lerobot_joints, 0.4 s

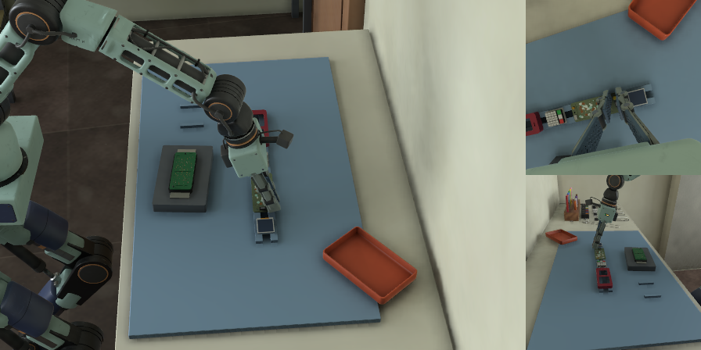R joints 21 32 9 90 1 42 -17, 625 -136 49, 29 1 -96, 4 -100 0, 12. Torso joints 259. Camera 611 -1369 1319, 0 72 -70, 100 -2 -2
{"j1.pos": 21.4, "j2.pos": 31.8, "j3.pos": 8.6, "j4.pos": 90.3, "j5.pos": 0.6, "j6.pos": 42.3, "j7.pos": -17.5, "grip.pos": 9, "t1.pos": 258.7}

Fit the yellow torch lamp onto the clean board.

{"j1.pos": 21.4, "j2.pos": 32.0, "j3.pos": 8.5, "j4.pos": 90.5, "j5.pos": 0.6, "j6.pos": 41.8, "j7.pos": -17.5, "grip.pos": 9, "t1.pos": 258.8}
